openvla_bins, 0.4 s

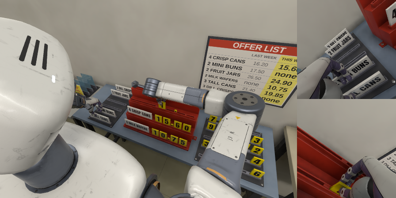R 72 15 832, 10 68 72, 47 -67 57, 2, tips 15 36 125, 24 53 126, 7 54 125, -10 42 59, -22 40 53. L -319 81 963, 9 71 70, -44 66 -61, 26, tips 15 -26 124, 24 -67 126, 7 -67 125, -10 -40 66, -22 -39 59. Base. Camera 1571, -8 -73 -67

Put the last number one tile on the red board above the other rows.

127 122 117 128 128 128 54 127 116 129 127 141 128 128 140 129 129 127 130 128 128 130 128 128 128 128 128 128 70 128 128 128 128 128 128 128 128 128 128 128 128 128 128 128 128 128 128
